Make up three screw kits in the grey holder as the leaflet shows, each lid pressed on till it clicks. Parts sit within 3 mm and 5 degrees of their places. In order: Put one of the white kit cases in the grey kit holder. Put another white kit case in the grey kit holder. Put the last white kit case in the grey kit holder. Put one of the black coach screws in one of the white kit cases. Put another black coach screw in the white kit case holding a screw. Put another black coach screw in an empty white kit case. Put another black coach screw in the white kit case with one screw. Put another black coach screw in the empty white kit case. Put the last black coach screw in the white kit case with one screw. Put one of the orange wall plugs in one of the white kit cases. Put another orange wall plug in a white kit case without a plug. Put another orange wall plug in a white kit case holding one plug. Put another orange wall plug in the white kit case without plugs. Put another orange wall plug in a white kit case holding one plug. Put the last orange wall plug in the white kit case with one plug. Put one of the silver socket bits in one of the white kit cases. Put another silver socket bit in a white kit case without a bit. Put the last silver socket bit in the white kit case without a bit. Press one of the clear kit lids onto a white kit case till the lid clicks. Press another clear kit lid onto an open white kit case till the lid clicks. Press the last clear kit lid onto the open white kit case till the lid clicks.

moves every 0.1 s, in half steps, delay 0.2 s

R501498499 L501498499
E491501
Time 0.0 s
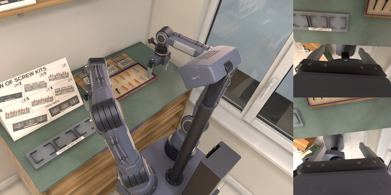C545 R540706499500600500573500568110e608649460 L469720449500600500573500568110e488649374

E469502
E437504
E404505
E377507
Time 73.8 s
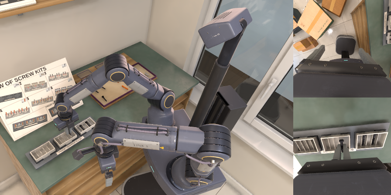C545 R432768436500600501571500571007e489656442 L488706357500600500465500594110e564635345

hold
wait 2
R501498504
hold
hold
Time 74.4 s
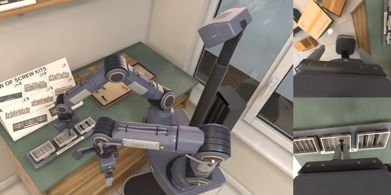C545 R432769436500600500571500571007e489656441 L488706357500600500465500594110e564635345

hold
R502504499
R500510500499498498500
R500516500
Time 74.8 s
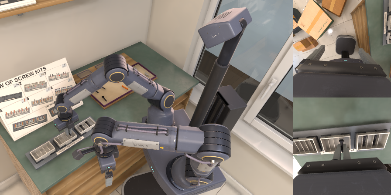C545 R432769437500600500571500571007e489656442 L488706357500600500465500594110e564635345

R500520500
R502522499
R503520500501500502508
R503510500
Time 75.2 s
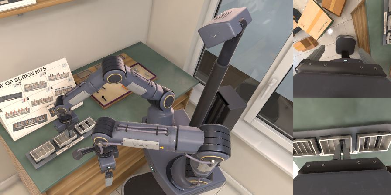C545 R432773437501600500570500572007e487658442 L488706357500600500465500594110e564635345

hold
hold
hold
hold
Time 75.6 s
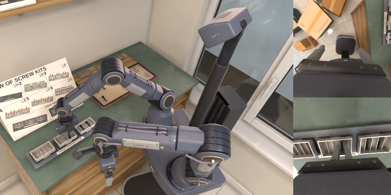C545 R432775437500600500570500571015e486660441 L488706357500600500465500594110e564635345

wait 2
R501486502
R502470503
R507462515
R513462533
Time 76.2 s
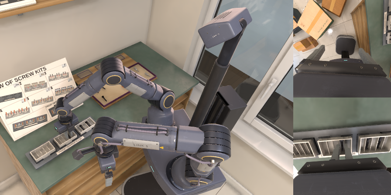C545 R432774437500600500570500571015e486659441 L488706357500600500465500594110e564635345

R521470560500496500500
R528478585
R534488598499496498500
R535494602499494498500
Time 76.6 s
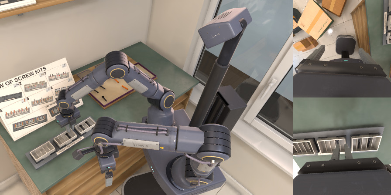C545 R435766446500600500569500573015e491652449 L488706357500600500465500594110e564635345

R535496602500494500500
R535498600501496502500
R535498600500496500500
R533498601500494500500
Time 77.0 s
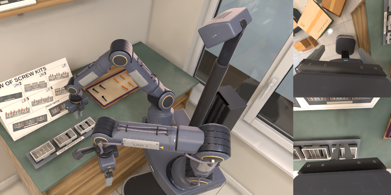C545 R441765466500600500566500575015e493648460 L488706357500600500465500594110e564635345

R534498598
R535498600502496499500
R535498602502494499500
R533498601
